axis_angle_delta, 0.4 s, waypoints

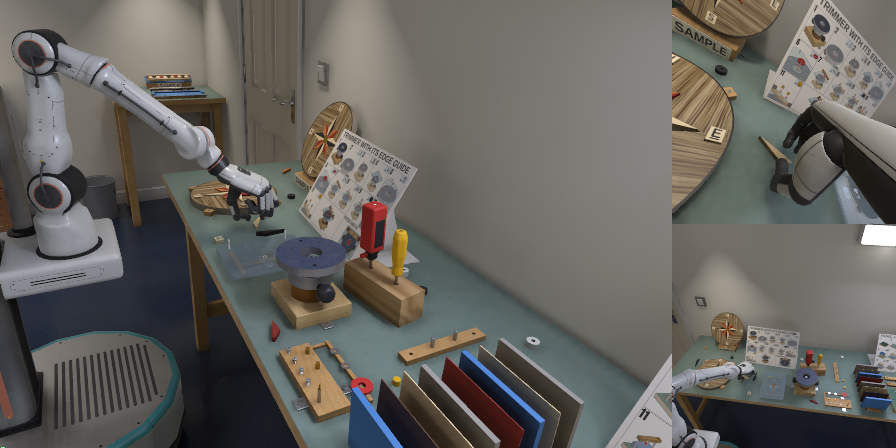R 560 -179 838, 8 -2 -100, 94 -33 8, 11, tips 25 44 155, 25 90 157, 9 62 106, -14 57 93, -30 55 85. Base. Camera 141 -1448 1434, 44 80 -41, 89 -46 4

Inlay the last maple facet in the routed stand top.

position: 0.2 -0.1 -1.1; rotation: -0.51 -0.83 -0.25 0.3; gripper: 1.0; thumb: 0.0 0.0 0.0; index: 0.0 0.0 0.0; middle: 0.0 0.0 0.0; ring: 0.0 0.0 0.0; little: 0.0 0.0 0.0
base: 0.0 0.0 0.0
